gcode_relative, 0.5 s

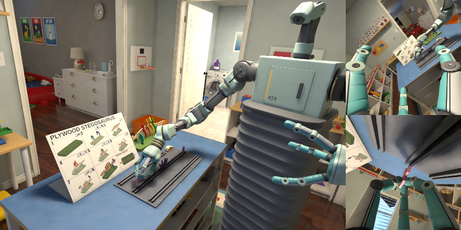R 543 -372 79, 74 19 -65, -25 97 0, 1, tips 0 -11 146, 6 5 144, -5 5 145. L 438 149 414, 12 -99 -7, -98 -11 -16, 142, tips 0 82 147, 71 -41 147, -71 -41 147. Base. Camera 989 287 652, -65 -69 -32, -74 67 7

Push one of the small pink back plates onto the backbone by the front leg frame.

T1 G91 G1 X-69.2 Y-63.6 Z19.9 A-0.2 B-0.1 C-19.5 S18.4
